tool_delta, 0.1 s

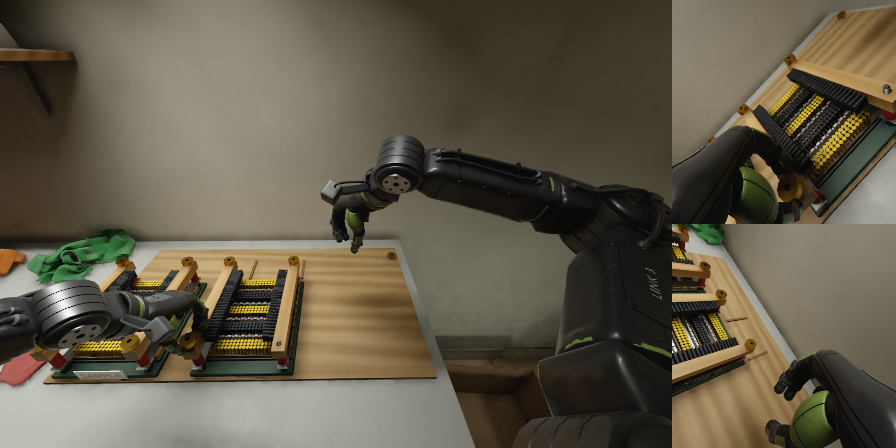R 26 324 437, 0 100 -1, -50 1 87, 30, tips 15 24 124, 24 69 125, 6 69 125, -10 40 66, -21 39 59. L -287 460 307, 0 100 0, -23 0 -97, 36, tips 15 -21 125, 24 -72 125, 6 -71 125, -10 -41 57, -22 -41 51. Base. Camera 586, 0 54 84, 100 0 0

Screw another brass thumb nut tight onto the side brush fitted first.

R500500500500500500501t501500500i500500500m500500500r500500500l500500500 L493494500500500496504t500502499i500498500m500498500r500500505l501501504 B500500500
